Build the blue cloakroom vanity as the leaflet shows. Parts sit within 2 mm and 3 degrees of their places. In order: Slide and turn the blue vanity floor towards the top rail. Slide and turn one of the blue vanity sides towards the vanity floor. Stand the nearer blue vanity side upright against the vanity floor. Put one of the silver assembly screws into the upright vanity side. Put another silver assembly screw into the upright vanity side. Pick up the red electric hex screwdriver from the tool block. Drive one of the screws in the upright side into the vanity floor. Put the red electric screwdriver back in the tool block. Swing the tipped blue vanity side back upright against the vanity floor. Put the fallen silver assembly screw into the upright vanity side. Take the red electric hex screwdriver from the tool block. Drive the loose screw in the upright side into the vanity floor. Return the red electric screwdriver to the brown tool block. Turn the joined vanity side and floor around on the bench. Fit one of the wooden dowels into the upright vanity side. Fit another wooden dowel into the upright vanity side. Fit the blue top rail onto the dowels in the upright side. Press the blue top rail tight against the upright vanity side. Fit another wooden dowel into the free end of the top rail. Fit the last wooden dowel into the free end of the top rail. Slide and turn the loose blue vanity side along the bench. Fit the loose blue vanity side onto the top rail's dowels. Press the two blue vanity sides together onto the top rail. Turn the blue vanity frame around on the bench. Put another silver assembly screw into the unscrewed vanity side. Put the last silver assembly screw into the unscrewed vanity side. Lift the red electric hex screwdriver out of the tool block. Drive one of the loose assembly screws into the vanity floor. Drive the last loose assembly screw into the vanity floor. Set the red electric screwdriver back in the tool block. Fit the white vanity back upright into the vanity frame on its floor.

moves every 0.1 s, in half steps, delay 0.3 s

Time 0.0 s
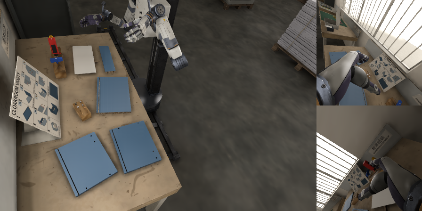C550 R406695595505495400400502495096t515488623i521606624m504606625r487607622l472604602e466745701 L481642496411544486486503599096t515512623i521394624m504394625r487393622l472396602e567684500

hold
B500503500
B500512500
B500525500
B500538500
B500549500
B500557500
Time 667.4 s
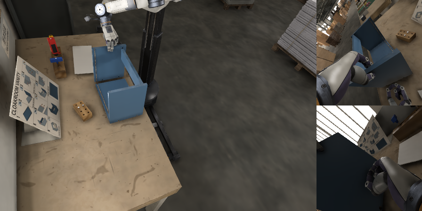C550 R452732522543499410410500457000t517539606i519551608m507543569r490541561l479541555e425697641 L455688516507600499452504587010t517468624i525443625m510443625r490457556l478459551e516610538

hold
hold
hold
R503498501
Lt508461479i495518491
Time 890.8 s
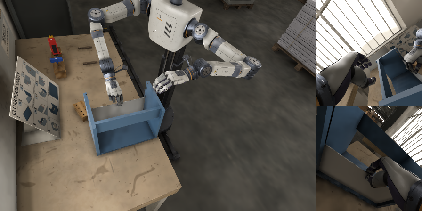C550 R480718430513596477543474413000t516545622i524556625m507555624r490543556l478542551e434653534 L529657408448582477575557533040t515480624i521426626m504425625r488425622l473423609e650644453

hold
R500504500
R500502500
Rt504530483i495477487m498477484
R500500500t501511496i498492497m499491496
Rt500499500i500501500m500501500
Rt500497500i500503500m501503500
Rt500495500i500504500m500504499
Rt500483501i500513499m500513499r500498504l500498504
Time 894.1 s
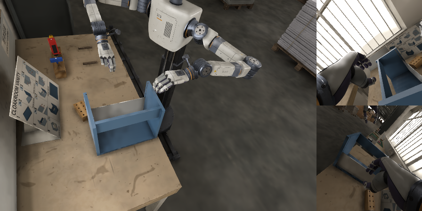C550 R464686467513596477542473413030t515524624i524570625m507569625r490541566l478539560e417633574 L529657409448582477575557533040t515480624i521426626m504425625r488425622l473423609e650644453

hold
hold
hold
hold
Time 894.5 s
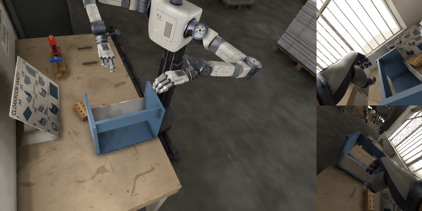C550 R464686467513596477542474413030t515524624i524570625m507569625r490541566l478539560e417633574 L529657408448582477575557533040t515480624i521426626m504425625r488425622l473423609e650644453

hold
hold
hold
hold
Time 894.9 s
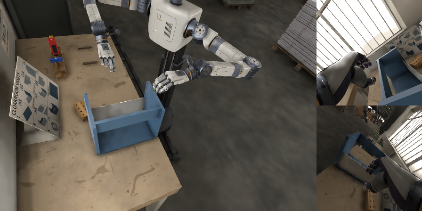C550 R464686467513596477542474413030t515524624i524570625m507569625r490541566l478539560e417633574 L529657408448582477575557533040t515480624i521426626m504425625r488425622l473423609e650644453

hold
hold
hold
hold
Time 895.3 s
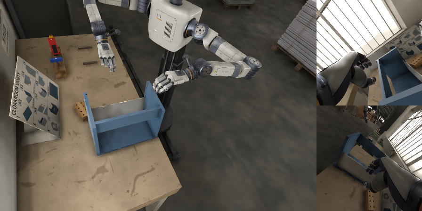C550 R464686467513596477542474413030t515524624i524570625m507569625r490541566l478539560e417633574 L529657408448582477575557533040t515480624i521426626m504425625r488425622l473423609e650644453

done
